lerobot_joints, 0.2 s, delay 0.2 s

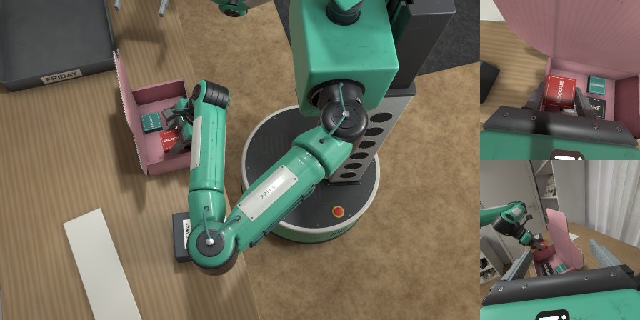R joints 33 22 0 116 -84 80 -31, 553 -148 288, 22 97 -12, 98 -22 2, 110. L joints 88 44 -92 138 -127 98 105, 488 167 127, 56 13 -82, 22 -97 0, 54. Torso joints 559. Base. Camera 333 730 1310, -2 -38 -92, -100 5 0
{"right_j1.pos": 32.8, "right_j2.pos": 22.0, "right_j3.pos": 0.4, "right_j4.pos": 115.6, "right_j5.pos": -84.3, "right_j6.pos": 80.2, "right_j7.pos": -31.1, "right_grip.pos": 100, "left_j1.pos": 88.2, "left_j2.pos": 43.5, "left_j3.pos": -92.1, "left_j4.pos": 137.5, "left_j5.pos": -127.3, "left_j6.pos": 98.5, "left_j7.pos": 104.9, "left_grip.pos": 49, "t1.pos": 558.9, "forward.pos": 0.0, "left.pos": 0.0, "turn_left.pos": 0.0}

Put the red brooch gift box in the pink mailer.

{"right_j1.pos": 32.5, "right_j2.pos": 22.0, "right_j3.pos": 0.5, "right_j4.pos": 115.7, "right_j5.pos": -84.3, "right_j6.pos": 80.2, "right_j7.pos": -31.4, "right_grip.pos": 100, "left_j1.pos": 87.1, "left_j2.pos": 35.3, "left_j3.pos": -92.1, "left_j4.pos": 132.5, "left_j5.pos": -127.9, "left_j6.pos": 99.8, "left_j7.pos": 106.7, "left_grip.pos": 40, "t1.pos": 561.1, "forward.pos": 0.0, "left.pos": -0.1, "turn_left.pos": 0.0}
